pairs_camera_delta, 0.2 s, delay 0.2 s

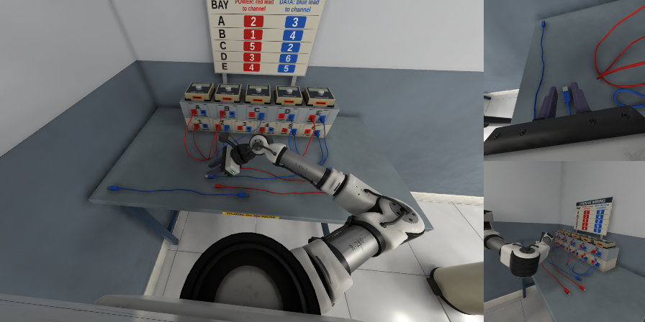R -117 32 615, -80 38 46, 0 -77 64, 28. Base. Head 5 50. Camera 544, 0 -64 -77

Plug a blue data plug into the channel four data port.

position x=+1 y=+12 z=+9 rotation rx=+0.1 ry=-3.6 rz=-3.2 | base forward=+0 left=+0 turn_left=+0.0
